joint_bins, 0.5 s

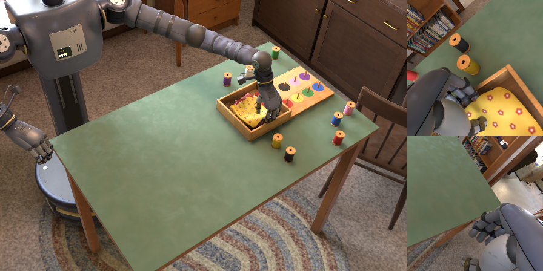R joints 45 74 -29 123 84 -69 8, 472 -275 173, 7 5 -100, 81 57 9, 29, tips 15 25 124, 21 69 125, 4 69 125, -13 70 121, -27 72 110. L joints 68 44 -38 46 57 -78 -9, 664 493 69, -21 0 -98, -98 0 21, 20, tips 15 -30 124, 21 -65 125, 4 -65 125, -12 -65 122, -28 -64 109. Torso joints 642. Base. Camera 1472 -431 1310, -51 41 -75, 59 81 4

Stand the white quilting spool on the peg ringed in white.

128 128 128 128 128 128 128 78 128 128 128 128 128 128 128 128 128 128 128 128 128 128 128 128 131 132 132 129 133 127 64 128 126 128 128 129 128 128 128 128 128 128 128 128 125 128 128 128 128 128
